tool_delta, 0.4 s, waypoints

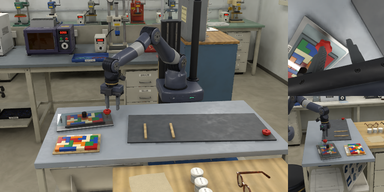R -164 636 1402, -1 100 -2, 94 0 -34, 46. Base. Camera 716, 0 38 92, 100 0 0

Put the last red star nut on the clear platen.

R520647499499492472500 B500500500
